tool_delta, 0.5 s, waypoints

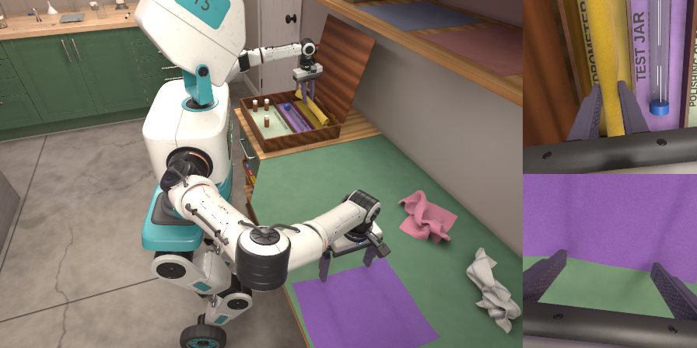R 226 780 488, 2 100 1, -95 2 -32, 128. L 218 733 1383, 10 99 3, -94 10 -33, 25. Base. Camera 812, -1 66 75, 100 1 0

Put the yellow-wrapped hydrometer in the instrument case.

R500500500 L504497543500499501497 B500500500
